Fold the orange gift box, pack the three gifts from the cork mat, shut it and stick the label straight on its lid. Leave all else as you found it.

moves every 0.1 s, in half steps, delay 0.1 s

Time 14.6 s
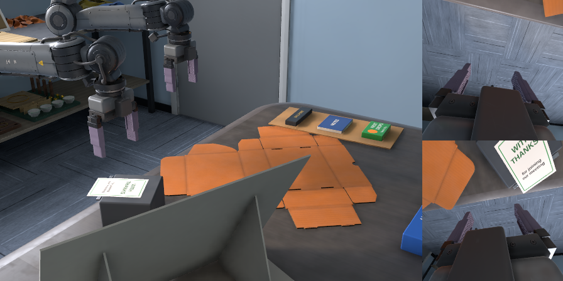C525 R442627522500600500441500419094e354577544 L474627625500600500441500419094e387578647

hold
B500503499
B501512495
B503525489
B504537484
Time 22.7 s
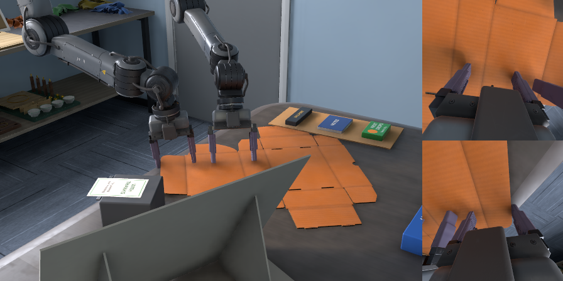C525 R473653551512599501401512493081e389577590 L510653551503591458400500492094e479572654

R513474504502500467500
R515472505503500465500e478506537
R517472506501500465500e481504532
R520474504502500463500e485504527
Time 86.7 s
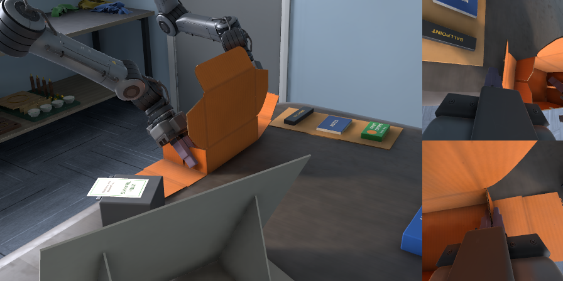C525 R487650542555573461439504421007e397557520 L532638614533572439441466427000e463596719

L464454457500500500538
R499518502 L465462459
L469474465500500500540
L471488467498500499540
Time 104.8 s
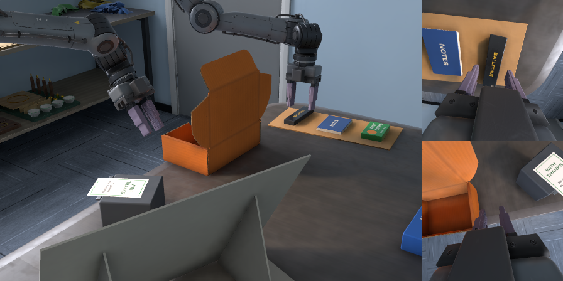C525 R462626542548579461437500422030e375552512 L565648626494599491419501559060e494584669

L497534501
L499518502
L500506500
L500502500
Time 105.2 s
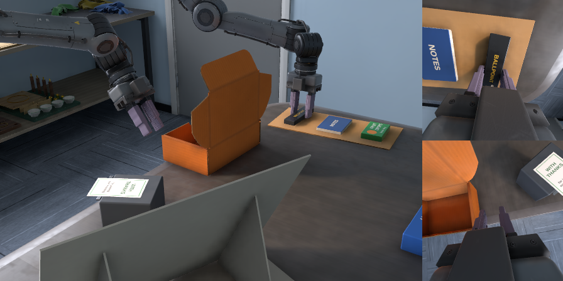C525 R462627542548579461437500422030e375552512 L565654626494599492419500559035e496583671

hold
hold
L498502499500500500492
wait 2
L499474497496500494500
L497446497492498487500
L487442494492494485500
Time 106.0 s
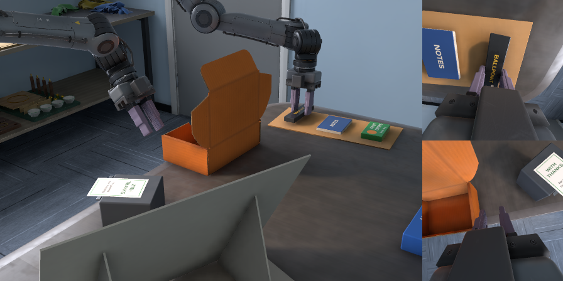C525 R462627542548579461437500422030e375552512 L565649626498599489419505559034e495584671

L474450489494488487500
L455462483492478493500
L440476478492468498500
L430484475492464499500
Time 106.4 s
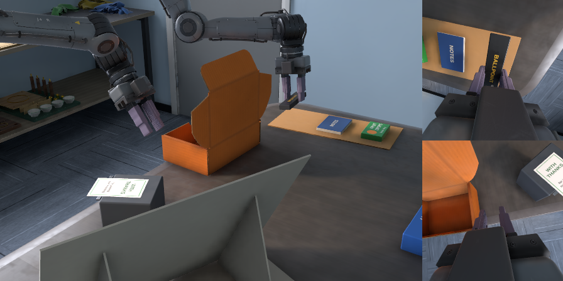C525 R462627542548579461437500422030e375552512 L555639622508598483412515544034e477593664

L431484473492464499500
L431484473492466499500
L431484473492466499500
L431486473492466499500
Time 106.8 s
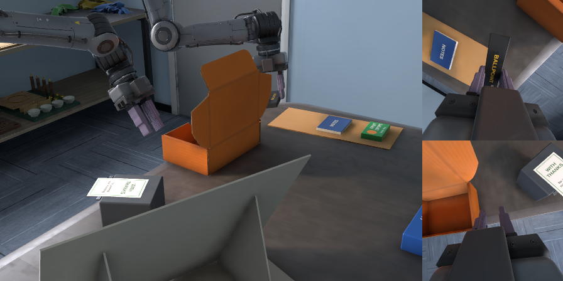C525 R462627542548579461437500422030e375552512 L541636617514597480404518521034e463597662

L433486472492466499500
L437488469492466499500
L442490464492466499500
L449492464491466503500
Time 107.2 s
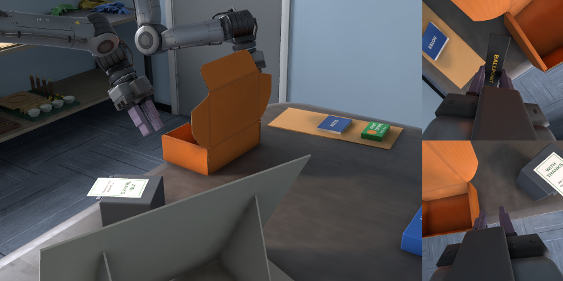C525 R462627542548579461437500422030e375552512 L527633610520596479402519493034e450601668

L453494464491466508500
L459496459491466510500
L463498459492466510500
L467498460492468510500
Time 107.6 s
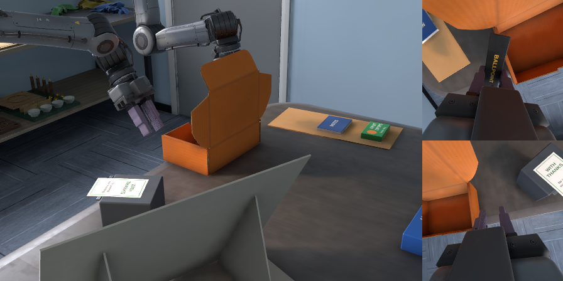C525 R462627542548579461437500422030e375552512 L516632602521595478407512466034e448603674

L467498458492468510500
L467500453492468510500
L467500453492466510500
L469500454492466510500
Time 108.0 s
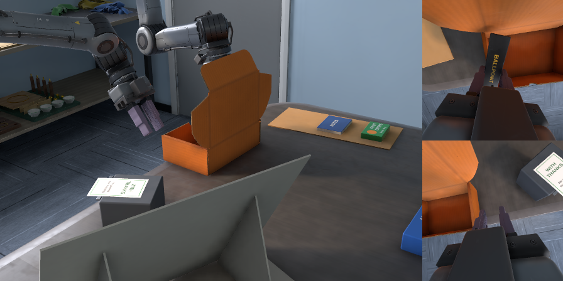C525 R462627542548579461437500422030e375552512 L509632592519596478418503443034e450602674

L468500456491468510500
L471500461493472508500
L477498467494476506500
L488498479496486505500
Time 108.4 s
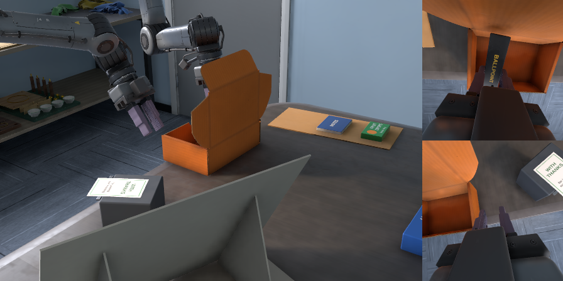C525 R462627542548579461437500422030e375552512 L502631583518596478434495425034e453602672

hold
hold
hold
L500520500506500502500
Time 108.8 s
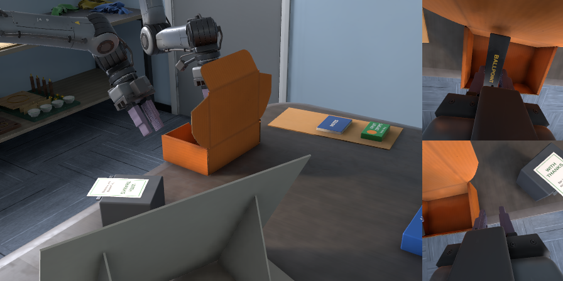C525 R462627542548579461437500422030e375552512 L501631581517596477437493422034e453602671

L503542499511500506500
L505554497514500509500
L505556497516500509500
L503554497516500507500
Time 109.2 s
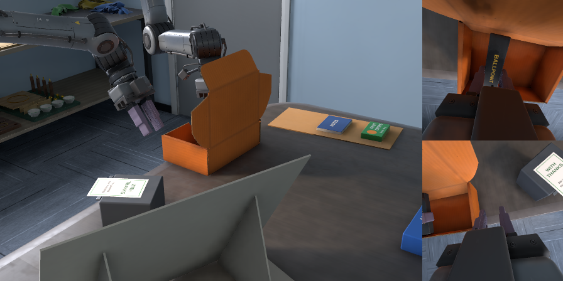C525 R462627542548579461437500422030e375552512 L502641581512598486438496422034e456601668

L503548499513500506500
L502542501
L499538502
L500526500500500500500
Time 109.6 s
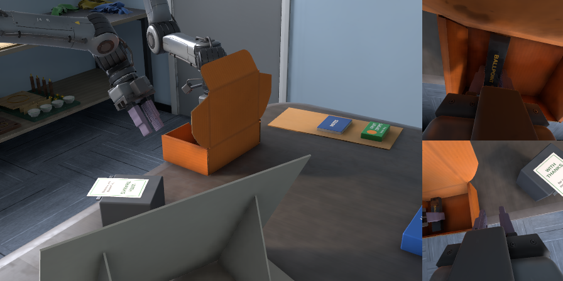C525 R462626542548579461437500422030e375552512 L502652581508599493438500422034e459599665

L500514500500500500518
L501504498
hold
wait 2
R500500500
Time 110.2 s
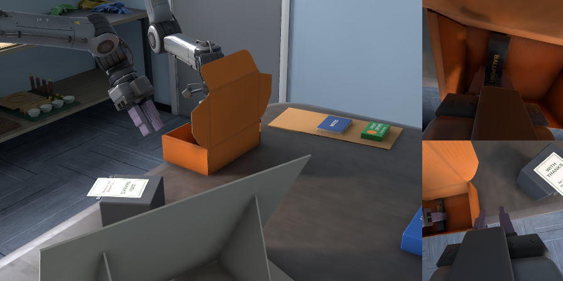C525 R462627542548579461437500422030e375552512 L502654581508599494438500422034e460599665

hold
hold
hold
hold
L500472500
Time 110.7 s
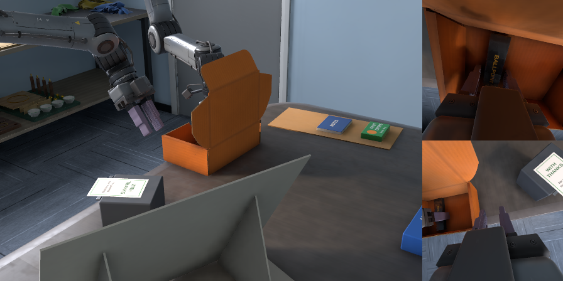C525 R462627542548579461437500422030e375552512 L502654580508599493438500422052e460599665

L499442502496500499500
L500422500485500493500
L501418503479500487500
L512438516483506488500
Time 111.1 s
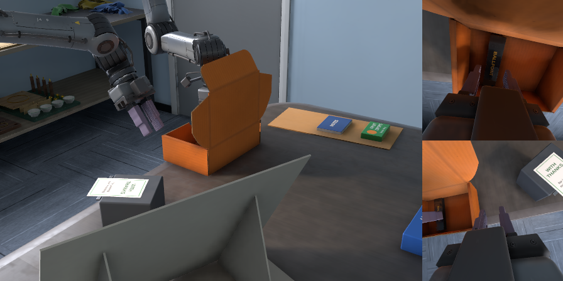C525 R462627542548579461437500422030e375552512 L502643580511599488438497422052e457600667

L521462532490512491500
L537480554497520491500
L552490574503530490500
L559494584506534489500e468504502
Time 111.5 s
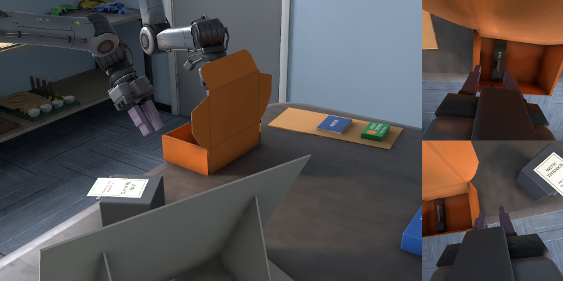C525 R462627542548579461437500422030e375552512 L507633588517596478430496428052e452602673

L556496579506530489500
L533498548504518495500e484502503
L510498516e495502515
L500500500e503502522
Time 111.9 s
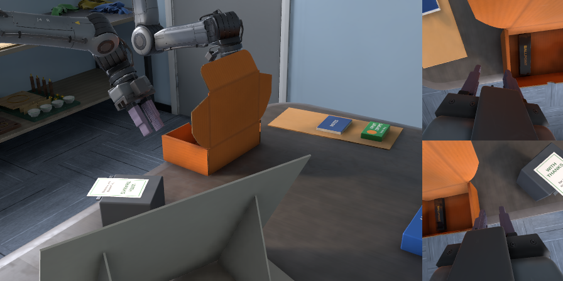C525 R462627542548579461437500422030e375552512 L518632603518596477417503445052e446603673

Le508504521
hold
Le507502517
hold
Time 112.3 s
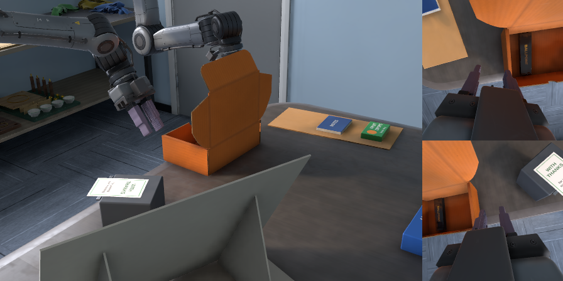C525 R462627542548579461437500422030e375552512 L518632604518596478417503445052e447603677

Le510500516
L515500519501508496540
L540502557502520492540
L555506583504526493540
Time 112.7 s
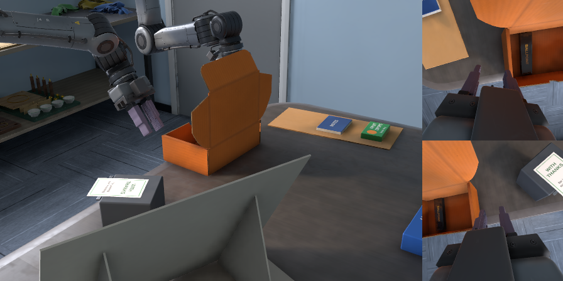C525 R462627542548579461437500422030e375552512 L519632605519596477415504447052e448604680

L555510589508526496540
L556514587509524497500
L558518586509522497500
L558518588509522497500
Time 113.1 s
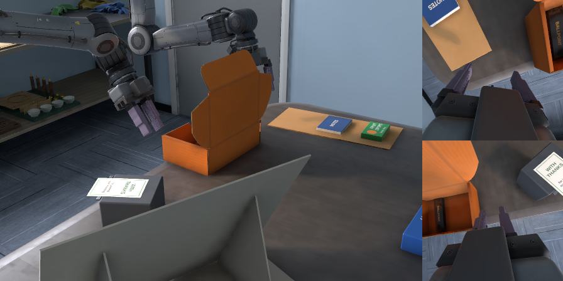C525 R462627542548579461437500422030e375552512 L532634624518596478407509465093e443603675

L557518590509522497500
L555520589511522497500
L556520587511522497500
L556518586509520497500
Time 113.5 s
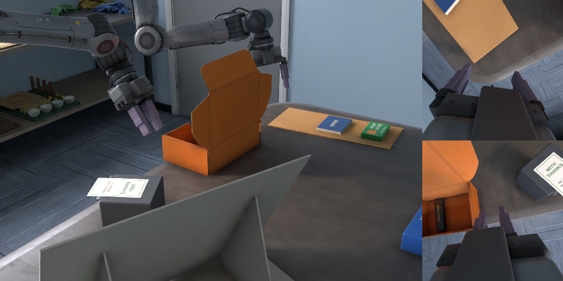C525 R462627542548579461437500422030e375552512 L544639644516597482402513483093e449602672

L553516582509520499500
L541514568507516498500
L529510547505510497500
L517506526503506499500
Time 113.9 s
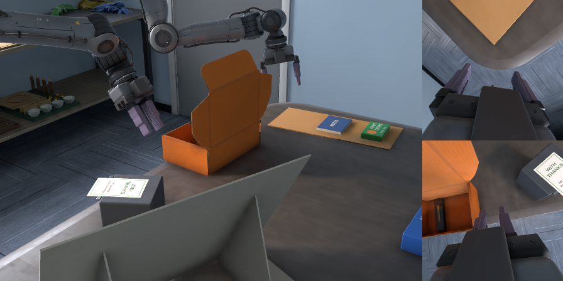C525 R462627542548579461437500422030e375552512 L556643662515598485401515499093e459601674

hold
hold
hold
hold
